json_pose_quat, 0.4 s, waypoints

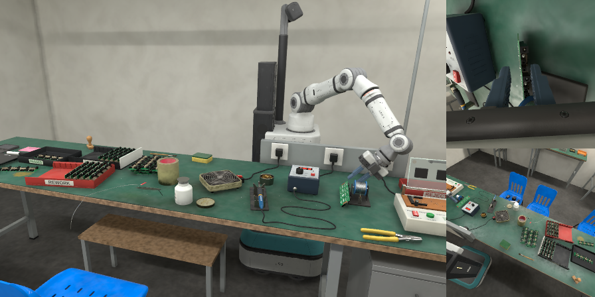R 286 -545 60, -67 4 -74, 74 -5 -67, 24. Base. Camera 54 -1851 569, -23 93 -30, 97 24 0
{"arm": {"position": [0.286, -0.545, 0.060], "rotation": [0.261, -0.682, -0.637, 0.249], "gripper": 0.024}, "base": [0.000, 0.000, 0.000]}

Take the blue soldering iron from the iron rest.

{"arm": {"position": [0.266, -0.552, 0.118], "rotation": [0.162, -0.707, -0.669, 0.162]}}
